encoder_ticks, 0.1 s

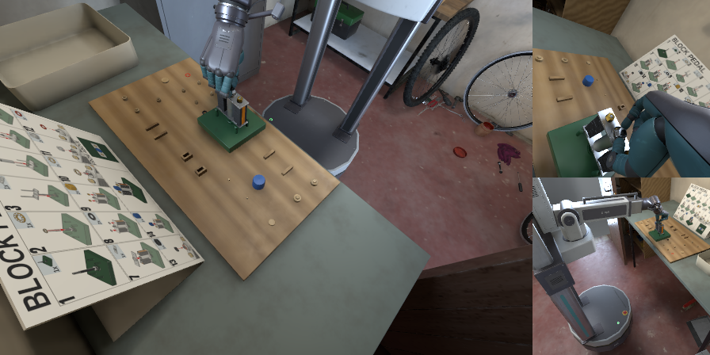R joints 11 82 54 23 -52 -41, 666 -46 930, -1 -1 -100, 93 36 -1, 3, tips 17 32 104, 18 64 105, 7 36 86, -8 31 78, -18 32 70. Torso joints 704. Base. Camera 1009 247 1325, -46 -21 -86, -57 81 11
2169,2983,54,2306,1452,1584,3,17,32,104,18,64,105,7,36,86,-8,31,78,-18,32,70,704,0,0,2048

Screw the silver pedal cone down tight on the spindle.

2204,2988,93,2437,1299,1272,0,17,37,104,17,64,105,7,37,87,-8,31,78,-18,33,71,704,0,0,2048
